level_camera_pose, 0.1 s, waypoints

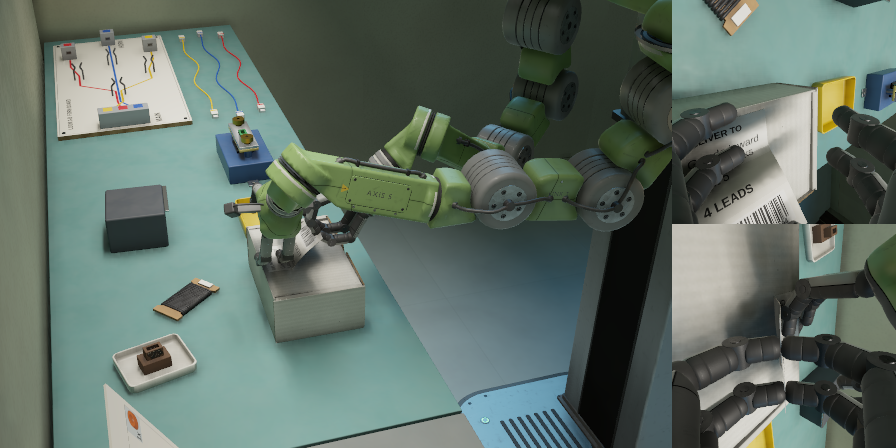R -46 762 1236, -76 61 -21, -59 -79 -16, 0, tips 18 -8 131, 18 5 130, -18 7 130, -18 -6 130. L -120 768 1243, -26 75 61, -13 -65 75, 70, tips 18 43 145, 18 -43 145, -18 -39 145, -18 43 145. Base. Camera 891, 0 52 86, 100 0 0
R488690559424561479441421484000t500500500i500500500m500500500r500500500 L470692561474575561487435575070t500500500i500500500m500500500r500500500 B500500500

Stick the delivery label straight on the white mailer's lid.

R488691559424561479441421484001t500498500i500502500m500502500r500498500 L470692561474575561487434574069t501500500m500490501 B501500500
